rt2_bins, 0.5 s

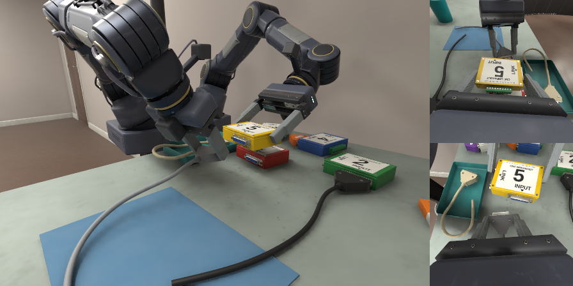R 604 -198 859, -16 57 -80, 96 28 1, 54. L 616 -90 880, -4 -85 -53, -100 5 1, 101. Camera 964 -428 1007, -79 54 -31, 57 82 -2

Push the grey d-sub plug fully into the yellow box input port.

0 147 132 144 137 132 71 153 128 128 128 128 128 128 43
